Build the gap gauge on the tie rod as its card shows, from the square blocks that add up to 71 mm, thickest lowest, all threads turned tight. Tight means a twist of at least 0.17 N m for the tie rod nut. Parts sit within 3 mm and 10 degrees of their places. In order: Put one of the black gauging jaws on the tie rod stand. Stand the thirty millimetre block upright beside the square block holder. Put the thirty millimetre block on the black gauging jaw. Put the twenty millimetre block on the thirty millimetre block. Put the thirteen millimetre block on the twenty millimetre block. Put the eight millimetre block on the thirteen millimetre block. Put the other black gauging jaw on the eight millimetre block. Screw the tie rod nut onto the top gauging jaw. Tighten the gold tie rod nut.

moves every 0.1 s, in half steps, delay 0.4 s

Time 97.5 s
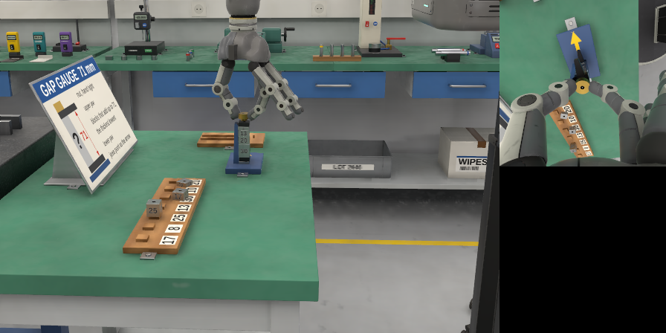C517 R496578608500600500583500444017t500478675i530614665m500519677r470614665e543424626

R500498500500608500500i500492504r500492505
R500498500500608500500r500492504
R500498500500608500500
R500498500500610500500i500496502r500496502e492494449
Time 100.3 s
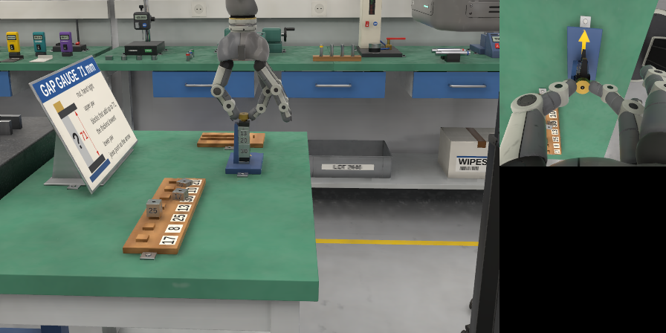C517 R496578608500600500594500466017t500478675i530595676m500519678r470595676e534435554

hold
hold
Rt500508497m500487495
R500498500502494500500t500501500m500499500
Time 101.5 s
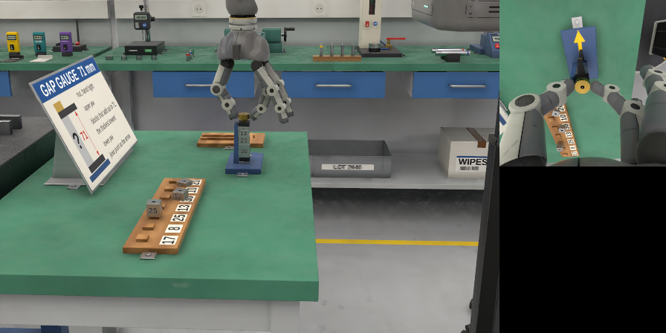C517 R496577608500600501600500508026t500474676i530595676m500523678r470595676e534433556

R500500500500392500500i500513491r500519487
R500500500500392500500i500510492r500512490
R500498500500392500500i500511491r500507494
R500498500500392500500
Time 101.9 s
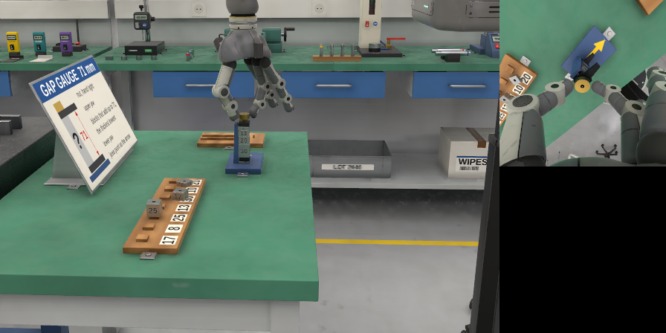C517 R496577608500600500560500580029t500473675i530611668m500525678r470614666e535426569

R500500500498392498500
R500500500498392498500i500502498r500501499
R498500502500392500500
R500500500500392500500i500501499
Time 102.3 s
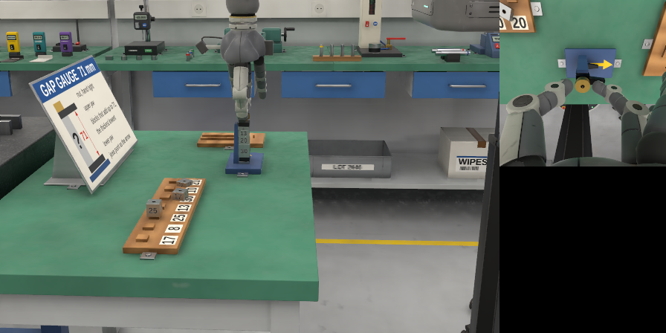C517 R496577608499600501489499599029t500473676i530622659m500525678r470624658e536422580

R502500500498392500500
R500500500498392500500
R500498500500392500500
R500498500500392500500
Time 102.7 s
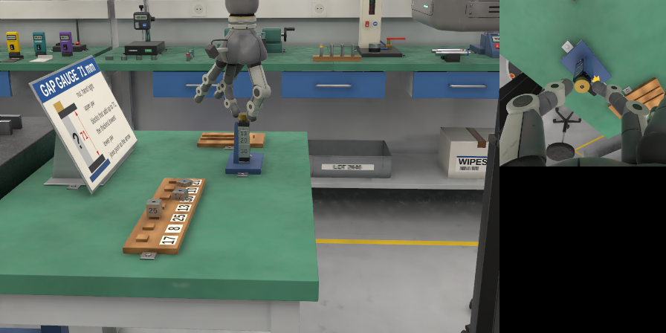C517 R496577608500600501418500558029t500473676i530624657m500525678r470625657e537420590

R500500498500392500500
R500500500500392500500
R502500500500392500500
R502500500500392498500
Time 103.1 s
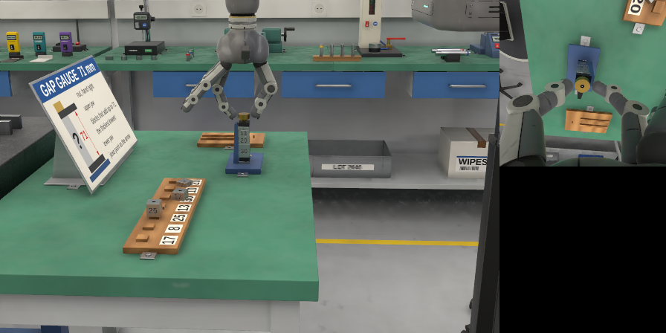C517 R496577608500600500403500477029t500473676i530624657m500525678r470625657e539419600

R500500500500392498500
R500500500500392500500
R500500500498392500500
R502500500498392500500
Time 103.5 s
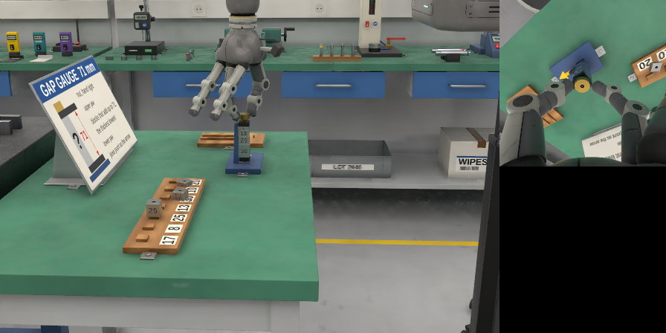C517 R496577608500600500454500411029t500473676i530624657m500525678r470625657e540420609

R502500502500392500500
R500500500500392500500
R500502500500392500500
R500504500500394500500
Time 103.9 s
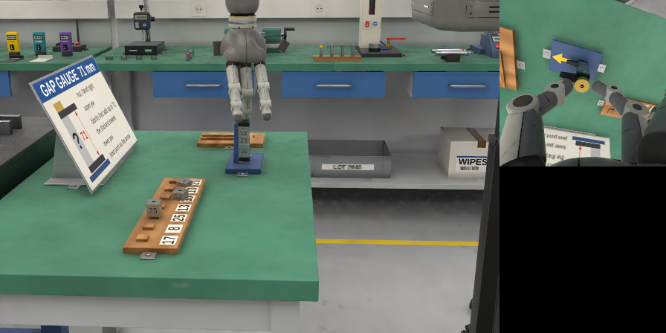C517 R496577608500600500536500407029t500473676i530624657m500525678r470625657e543421619

R500504500500404500500
R500502500500420500500
R500502500498454500500
R500502500500486500500
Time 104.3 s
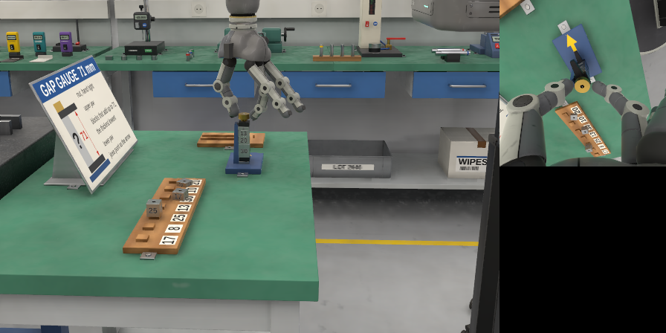C517 R496577608500600500593500464029t500473676i530624657m500525678r470625657e544424628

hold
hold
R500498500t500503500m500496500
Rt500504500m500495500
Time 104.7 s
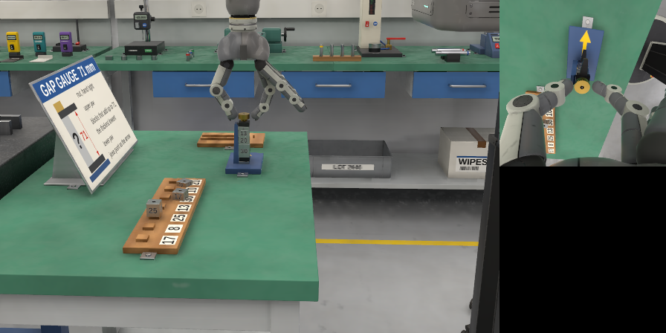C517 R496578608500600500600500503029t500473676i530624657m500525678r470625657e545426631

Rt500504500m500495500
R500500500500502500500t500504500m500495500
Rt500501500m500498500
R500500500500506500500t500504499i500498502m500491497r500498502
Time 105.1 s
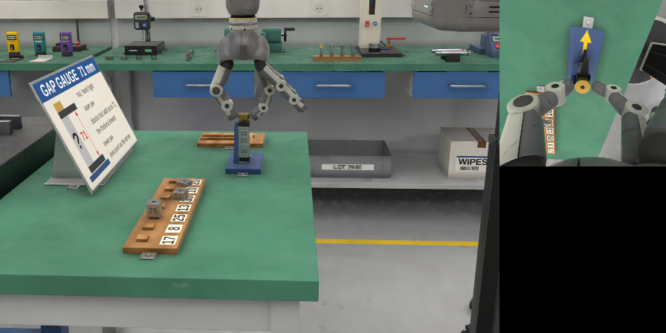C517 R496578608500600500600500502025t500475676i530624657m500523678r470625657e545426631

R500500500500530500500t500510496i500493506m500483493r500493506
R500500498500558500500t500515494i500493506m500477490
R500500498500584500500i500492506r500492506
R500500500500602500500i500492506m500478491r500492506
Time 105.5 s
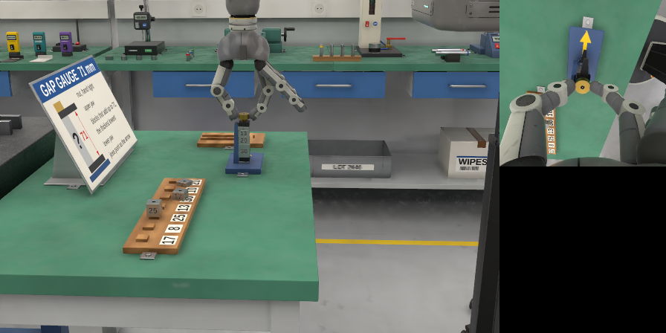C517 R496578608500600500600500500020t500476676i530624657m500520678r470625657e545426631

R500498500500608500500t500514495i500492506r500492506
R500498500500610500500i500492505r500492505
R500500500500610500500i500492505r500492505
R500498500500608500500i500492505r500492505
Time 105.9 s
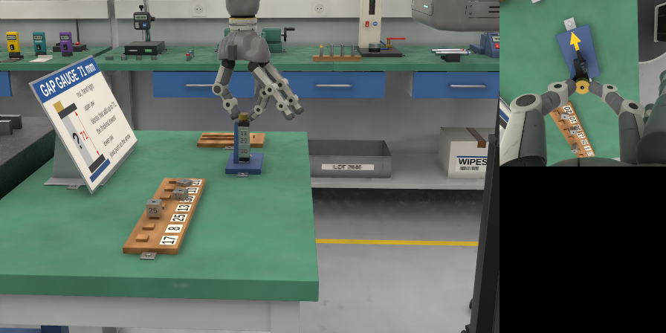C517 R496578608500600500582500443018t500478675i530615665m500519677r470615665e543424625

R500498500502608500500i500492505r500492505
R500500500502610500500i500493504r500493504
R500498500500610500500
R500498500500608500500
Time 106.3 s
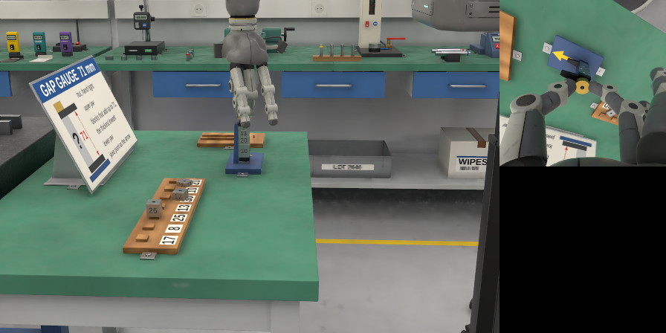C517 R496578608500600500511500401017t500478675i530605671m500519678r470605671e542421617

R500500500500608500500
R500498500500608500500
R500498500500608500500
R500500500500608500500
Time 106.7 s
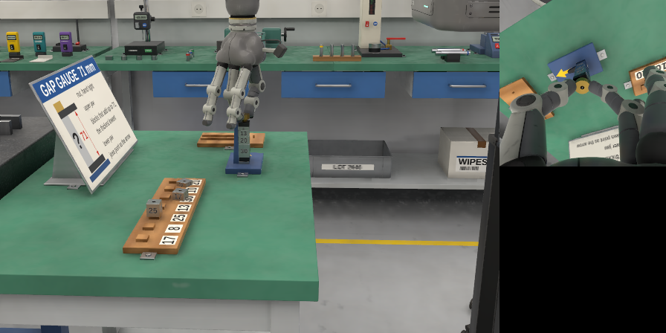C517 R496578608500600500432500426017t500478675i530598675m500519678r470599675e540420608

R500498500500608500500
R500498500500610500500e492502447
R502500500500610500500
R502498500500608500500
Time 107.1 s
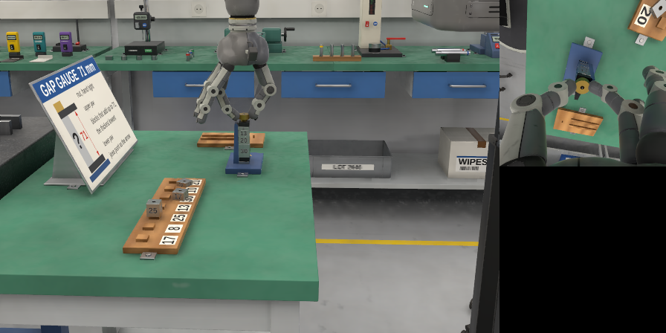C517 R496578608500600500401500513017t500478675i530598675m500519678r470599675e538420600

R502498500500608498500
R502500500500608498500
R502498500502608500500
R502498500502608500500
